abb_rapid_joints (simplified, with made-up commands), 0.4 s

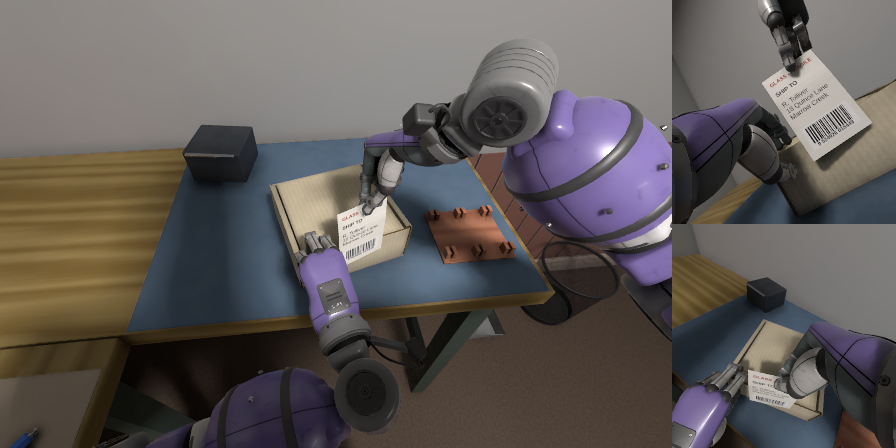R joints 54 43 -33 127 60 -89 52, 408 -96 184, -16 31 -94, 97 23 -8, 0, tips 15 40 124, 17 49 125, 6 45 63, -10 42 56. L joints 31 11 -78 111 -69 -97 77, 389 -20 83, 77 19 -61, -60 -14 -79, 28, tips 15 -25 124, 24 -68 125, 7 -69 125, -10 -40 66. Torso joints 524. Base. Camera 100 -10 494, 66 -9 -75, -13 -99 0
T_ROB_R: MoveAbsJ [54.2,43.5,-33.1,126.7,60.3,-88.7,51.6], v10, fine, tool0;
T_ROB_R: g_MoveTo 0.0;
T_ROB_R: Set_thumb [15.1,39.8,123.9];
T_ROB_R: Set_index [16.9,49.2,125.0];
T_ROB_R: Set_middle [6.1,44.6,63.0];
T_ROB_R: Set_ring [-9.7,42.2,56.1];
T_ROB_L: MoveAbsJ [30.6,11.3,-78.4,110.9,-68.8,-96.6,77.0], v10, fine, tool0;
T_ROB_L: g_MoveTo 28.4;
T_ROB_L: Set_thumb [15.0,-25.2,124.4];
T_ROB_L: Set_index [23.6,-68.5,125.2];
T_ROB_L: Set_middle [6.7,-68.7,125.4];
T_ROB_L: Set_ring [-9.8,-40.3,66.0];
Set_torso [524.1];
Set_base [0.0,0.0,0.0];

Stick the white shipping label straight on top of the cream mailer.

T_ROB_R: MoveAbsJ [52.5,46.3,-31.0,132.3,62.2,-89.8,54.4], v80, fine, tool0;
T_ROB_R: Set_thumb [17.4,59.9,115.5];
T_ROB_R: Set_index [21.0,30.0,115.5];
T_ROB_R: Set_middle [6.1,44.6,62.8];
T_ROB_R: Set_ring [-9.7,42.2,56.0];
T_ROB_L: MoveAbsJ [30.2,11.2,-78.5,109.7,-69.0,-96.3,78.2], v20, fine, tool0;
T_ROB_L: g_MoveTo 28.7;
T_ROB_L: Set_thumb [15.2,-25.1,124.4];
T_ROB_L: Set_index [23.6,-68.6,125.2];
T_ROB_L: Set_middle [6.7,-68.6,125.5];
T_ROB_L: Set_ring [-9.8,-40.3,66.1];
Set_base [-0.1,0.0,0.0];
